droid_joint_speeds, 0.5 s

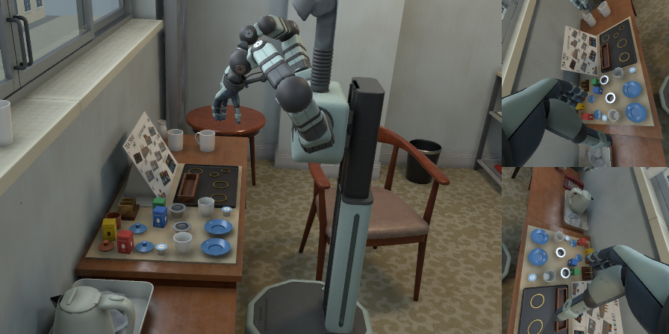R joints 158 53 73 127 67 -41 -52, 335 -160 1139, -11 -14 -98, 64 75 -18, 81, tips 13 -10 103, 18 89 104, 3 90 105, -11 90 102. L joints 157 53 74 127 67 -42 -51, 334 157 1142, -12 13 -98, -64 75 18, 70, tips 13 2 105, 17 -81 105, 3 -81 105, -11 -81 102. Torso joints 697. Base. Camera 223 1659 1678, 2 -91 -42, -100 -5 4

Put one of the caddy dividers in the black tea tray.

[0.00, 0.00, 0.00, 0.00, 0.00, 0.00, 0.00, 0.00, 0.000, 0.000, 0.000, 0.000, 0.000, 0.000, 0.000, 0.000, 0.000, 0.000, 0.000, 0.000, 0.00, 0.00, 0.00, 0.00, 0.00, 0.00, 0.00, 0.12, 0.000, 0.000, 0.000, 0.000, 0.000, 0.000, 0.000, 0.000, 0.000, 0.000, 0.000, 0.000, 0.000, 0.049, -0.006, 0.595]
